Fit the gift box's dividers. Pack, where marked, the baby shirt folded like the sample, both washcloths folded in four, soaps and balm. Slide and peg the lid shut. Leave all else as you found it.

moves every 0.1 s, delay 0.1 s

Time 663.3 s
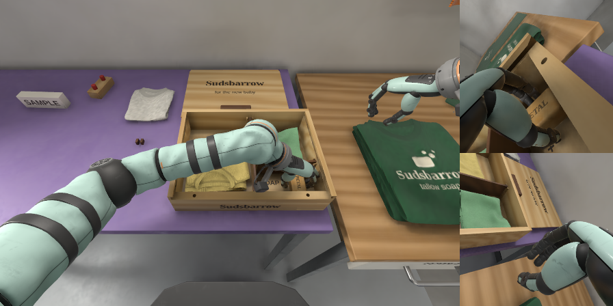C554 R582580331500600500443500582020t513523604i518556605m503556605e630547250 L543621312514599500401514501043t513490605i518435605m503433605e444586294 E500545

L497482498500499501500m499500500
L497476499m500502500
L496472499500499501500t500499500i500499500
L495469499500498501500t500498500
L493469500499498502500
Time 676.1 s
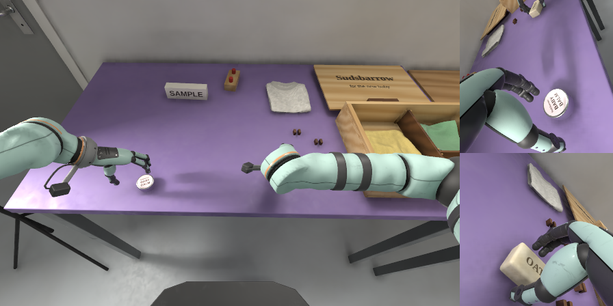C554 R535624328506599513541486590056t513505604i518574605m503574605e596576288 L438616316500600500412500452064t513499605i518422605m504423605e369560252 E500545

L517503499
L511500499
L504499499
hold
hold
L500499499
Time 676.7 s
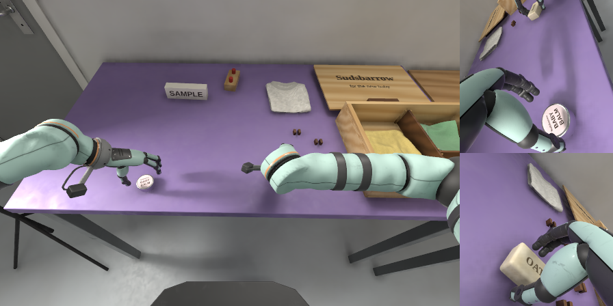C554 R535624328506599513541486590056t513505604i518574605m503574605e596576288 L444617316500600500412500452064t513499605i518422605m504423605e371564256 E500545

L500501499
L500503499
R500499498 L501504499
L501505498
L501505498
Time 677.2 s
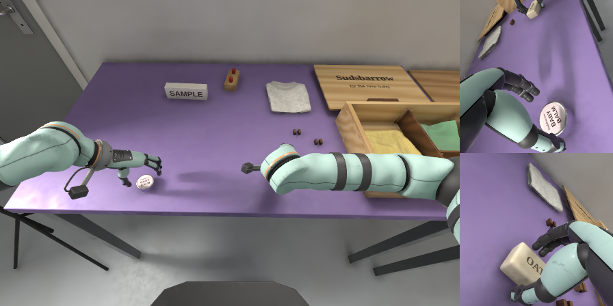C554 R535624328506599513541486590056t513505604i518574605m503574605e596576288 L444619316500600500412500452064t513499605i518422605m504423605e371566255 E500545

L500504499
L500503499
R500498498 L501504499
L501504499
L500504499
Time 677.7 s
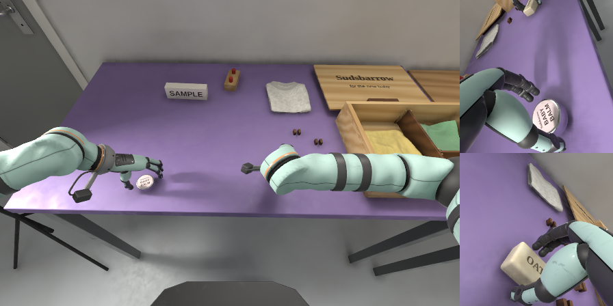C554 R535624328506599513541486590056t513505604i518574605m503574605e596576288 L444622316500600500412500452064t513499605i518422605m504423605e371568255 E500545

L500504499
L501504499
L501503499
hold
hold
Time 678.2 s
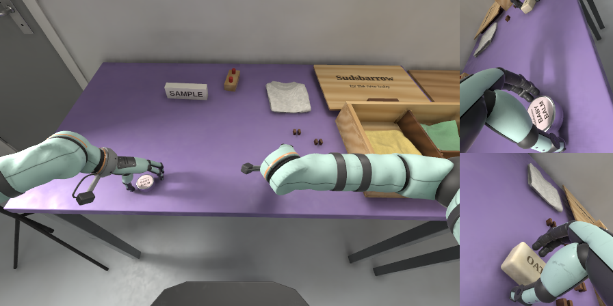C554 R535624328506599513541486590056t513505604i518574605m503574605e596576288 L444625316500600500412500452064t513499605i518422605m504423605e372569255 E500545

hold
hold
R500499498
R500499497
R501499497
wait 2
Rt500503500i500497500m500498500 Li500502500m500502500
Rt500507500i500494500m500495500 Lt500496500i500505500m500505500
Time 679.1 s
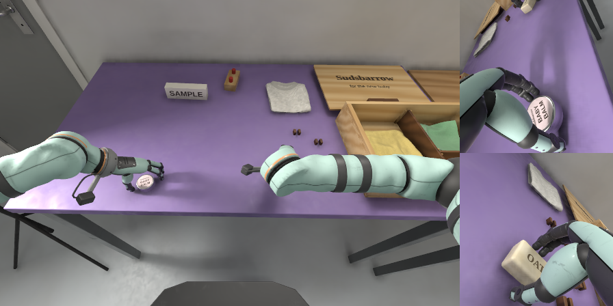C554 R535624327506599512541486590056t513505604i518573605m503574605e596577287 L444625316500600500412500452064t513499605i518422605m504423605e372569255 E500545

hold
Rt500506500i500494500m500495500 Li500505500m500505500
Rt500504500i500495500m500495500 Lt500496500i500505500m500505500
Rt500504500i500495500m500495500 Li500505500m500505500
Rt500504500i500495500m500495500 Lt500496500i500505500m500505500
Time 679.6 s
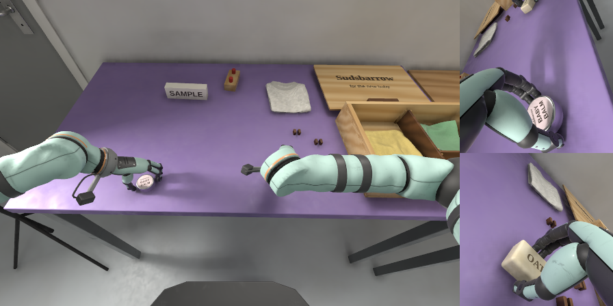C554 R535624327506599513541486590039t513513604i518565605m503566605e596577287 L444625316500600500412500452051t513494605i517430605m504430605e372569255 E500545

Rt500504500i500496500m500495500 Lt500496500i500505500m500505500
Rt500499500i500501500m500495500 Lt500496500i500505500m500505500
Rt500501500i500499500m500499500 Lt500496500i500505500m500505500
Rt500507499i500496499m500499499 Lt500496500i500505500m500505500
Rt501515498i500491499m500497499 Lt500501500i501500500m500505500
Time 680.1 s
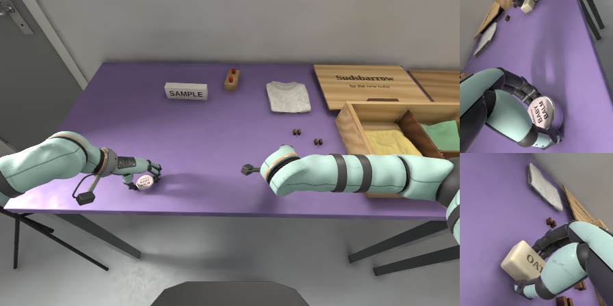C554 R535624327506599513541486590036t513514604i518563605m503563605e596577287 L444625316500600500412500452041t513491605i518436605m504437605e372569255 E500545

Rt501517496i500490498m500495498 Lt500496500i500502500m500501500
Rt501516497 Lt500489499i500506499m500502499
Rt501516497i499489498m500493499 Lt501481497i499511498m500503498
Lm500505498
Lt501482497i500512497m500507498
hold
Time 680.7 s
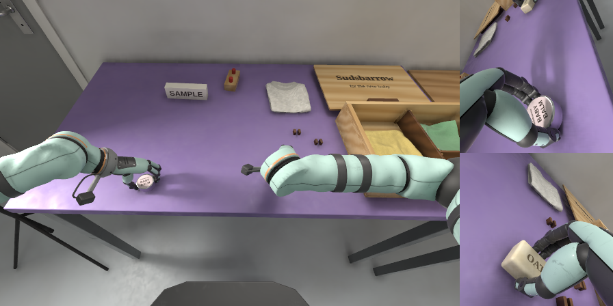C554 R535624327506599513541486590033t513516604i517562605m503562605e596577287 L444625316500600500412500452038t513488604i518437605m503437605e372569255 E500545

hold
Li499512498
hold
hold
R500492499500499501500 L500497499
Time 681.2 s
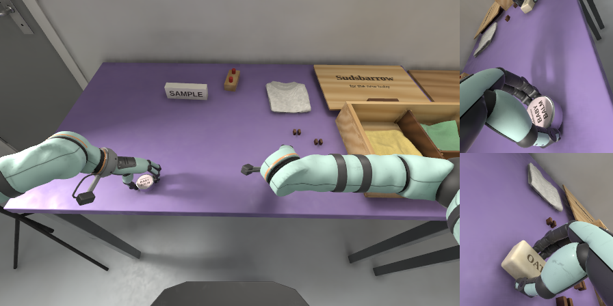C554 R535624327506599512541486590033t513516604i517562605m503562605e596576287 L444625316500600500412500452038t513489605i518437605m503438605e372569255 E500545

R500484499500498501500 L500494499
R501477498501497500500 L501491499
R501471498501495500500 L501490500
R500470498500490500500 L501489500500499499500
R499473496500486500500 L501487499
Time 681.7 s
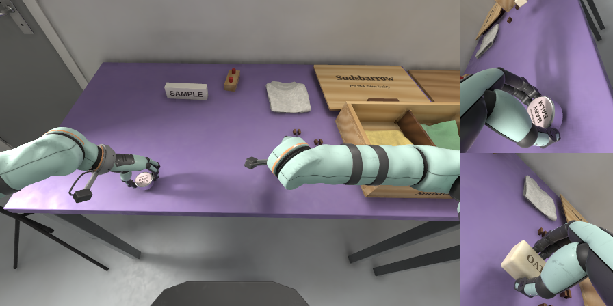C554 R535612327504599513532486594033t513516604i517561605m503562605e600570288 L444621316500600500413500451038t513489605i518437605m503438605e371567255 E500545

R499478496500484500500 L501486499500500500500
R500484496500483500500 L501487499
R500487496500482500500 L501488499
R499488496500482500500 L501487500
R499488496500482500500 L502487500
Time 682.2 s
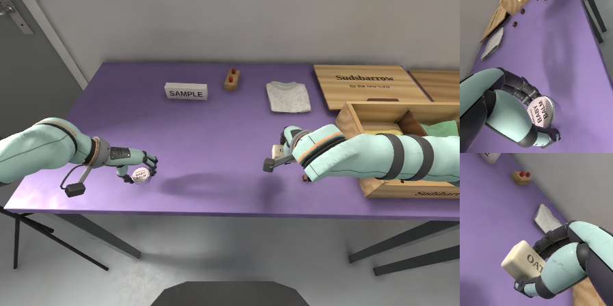C554 R534604325500599514499486599033t513516604i517561605m503562605e608563283 L444615316500600500413500452038t513489605i518437605m503438605e370563256 E500545

R499487495500482500500e515486489 L503488499
R499487495500482500500e514485489 L503488499
R499488496500482501500e513487489 L503487500
R499488496500483501500t500517496i500490498m501495498 L504487500
R499487496500483500500 L505488500
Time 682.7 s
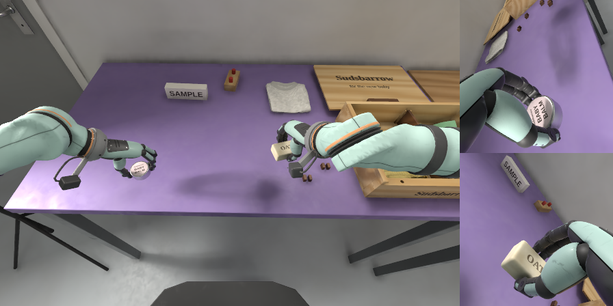C554 R532597323495599513466486593033t513516604i517561605m503562605e616556277 L445608316500600500413500452038t513489605i518437605m503438605e371560257 E500545

R499488496500482500500 L505488500
R499489496500482500500 L505489499
R499491496500482500500 L505488499
R498494496500482500500 L506488500
R498497496500482500500 L506489500
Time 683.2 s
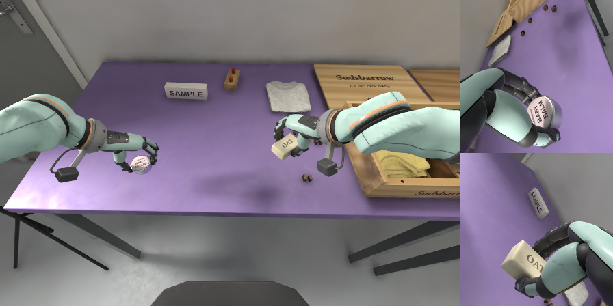C554 R531593321491599511437486576033t512516604i518561605m504562605e620550273 L448603317500600500413500451038t513489605i518437605m503438605e371558260 E500545

R497498496500482500500 L506489500500499500500
R497499496500482500500 L506489500
R498499496500482500500 L506489499
R498498496500483500500 L506489499
R497498496500482500500 L506489500
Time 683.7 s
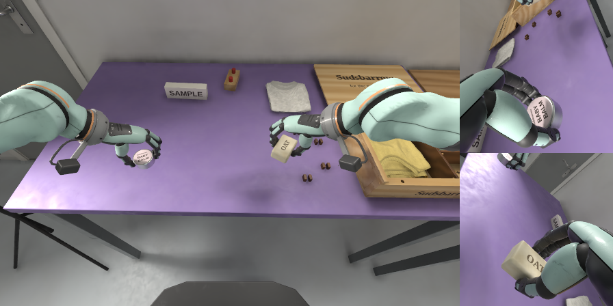C554 R530593320488599507415486551033t512516604i518561605m504562605e620549272 L451597317500600500413500451038t513489605i518437605m503438605e372556262 E500545

R497499496500482500500 L506489500
R497499496501482500500t502517497 L506489500
R497499496501482500500 L506488500
R497498496500482500500 L506489499
R497498496500484500500 L506490499
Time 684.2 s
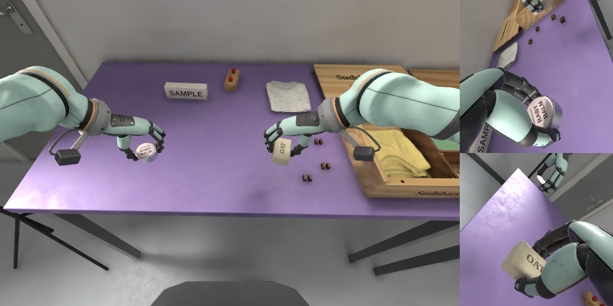C554 R528593318486599503403486519033t512516605i518561605m504562605e618552275 L455592317500600500413500451038t513489605i518437605m503438605e374554266 E500545

R497498497500486500500 L505491500
R498498497500489500500 L503492500
R498499497500492500500 L502494499
R499499498500496500500
R500498499 L501498499
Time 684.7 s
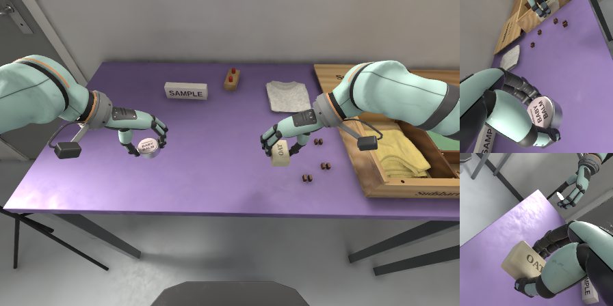C554 R527593317486599500401486501033t512516605i518561605m504562605e616554277 L456589318500600500413500451038t513489605i518437605m503438605e375553267 E500545

hold
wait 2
B500496500
B500488500
Rt503517496m500494499 B501479500
B501471499
